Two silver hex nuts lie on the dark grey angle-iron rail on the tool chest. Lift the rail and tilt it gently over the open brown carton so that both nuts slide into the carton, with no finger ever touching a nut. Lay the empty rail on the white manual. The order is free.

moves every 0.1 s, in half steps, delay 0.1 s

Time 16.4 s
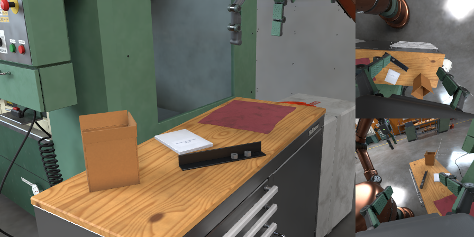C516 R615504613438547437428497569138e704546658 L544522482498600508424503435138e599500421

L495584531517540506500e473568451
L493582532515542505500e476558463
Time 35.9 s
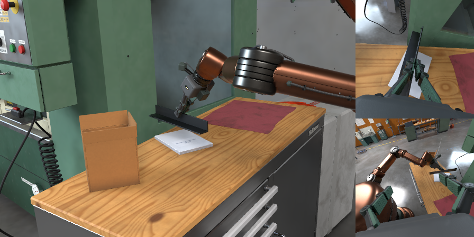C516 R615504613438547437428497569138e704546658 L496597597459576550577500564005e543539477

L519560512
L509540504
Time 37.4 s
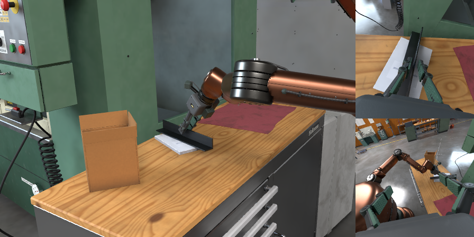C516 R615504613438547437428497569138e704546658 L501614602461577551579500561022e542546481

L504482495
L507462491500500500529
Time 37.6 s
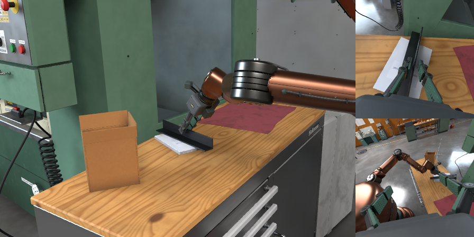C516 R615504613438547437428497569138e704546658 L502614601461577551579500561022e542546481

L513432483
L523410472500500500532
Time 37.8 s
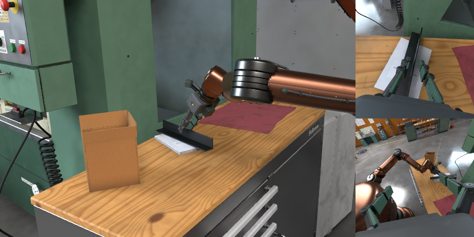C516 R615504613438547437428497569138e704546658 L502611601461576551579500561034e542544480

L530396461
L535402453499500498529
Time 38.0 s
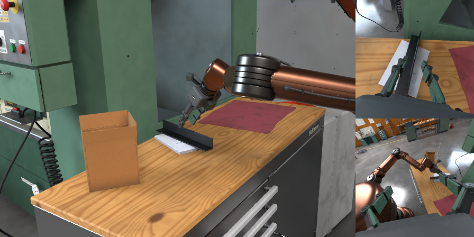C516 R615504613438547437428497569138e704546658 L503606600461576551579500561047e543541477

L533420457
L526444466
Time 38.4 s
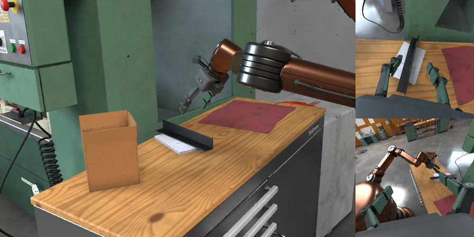C516 R615504613438546437428497569138e704546658 L509589592461576551579500561080e545534469

hold
hold
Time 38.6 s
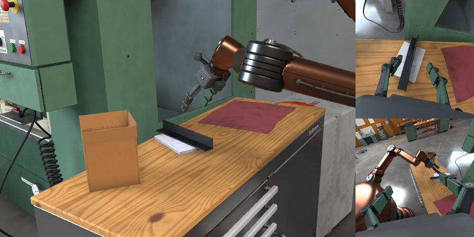C516 R615504613438547437428497569138e704546658 L510588591461577551579500561080e546533468

hold
hold
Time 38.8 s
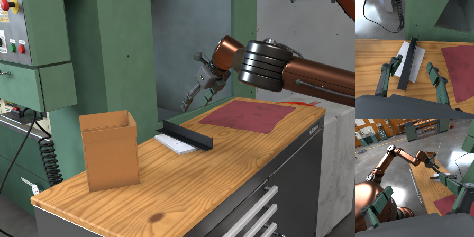C516 R615504613438547437428497569138e704546658 L510588591461577551579500561080e546533468

hold
L497502499
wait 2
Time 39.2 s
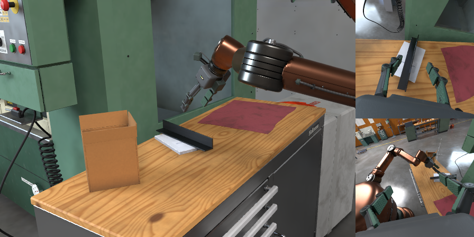C516 R615504613438547437428497569138e704546658 L510588591461577551579500561080e546533468

L500500500
hold
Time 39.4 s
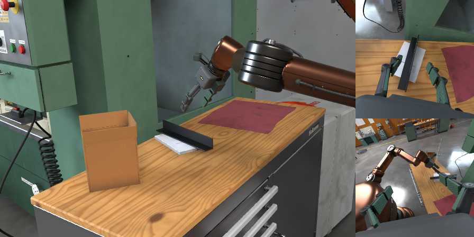C516 R615504613438547437428497569138e704546658 L510588591461577551579500561080e546533468

hold
hold
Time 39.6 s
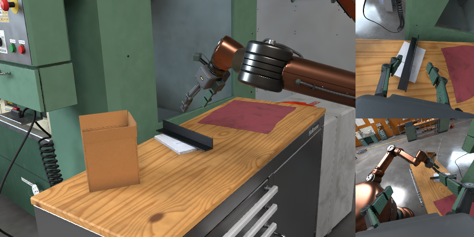C516 R615504613438547437428497569138e704546658 L510588591461577551579500561080e546533468

hold
hold
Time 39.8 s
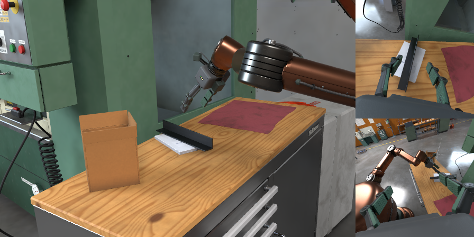C516 R615504613438547437428497569138e704546658 L510588591461577551579500561080e546533468

hold
hold
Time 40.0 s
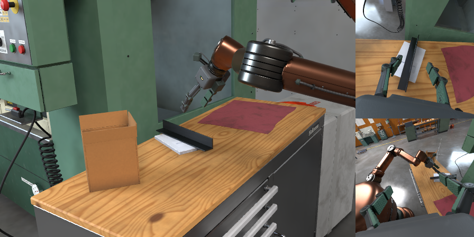C516 R615504613438547437428497569138e704546658 L510588591461577551579500561080e546533468

done
